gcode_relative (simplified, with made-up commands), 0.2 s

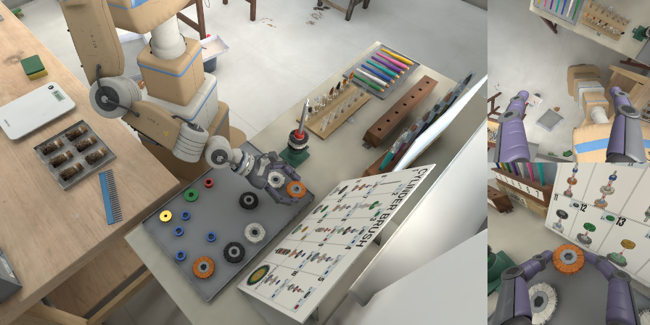R 600 -386 55, 85 17 -50, 20 -98 0, 49, tips 0 -34 146, 0 32 146. L 421 213 479, 0 0 -100, 0 -100 0, 126, tips 0 75 146, 0 -74 147. Base. Camera 622 -822 804, -20 51 -83, 93 37 1

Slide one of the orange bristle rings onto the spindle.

T1 G91 G1 X-2.8 Y9.3 Z39.7 A0.0 B0.1 C-1.1 S34.8
T2 G91 G1 X-0.4 Y-0.1 Z0.2
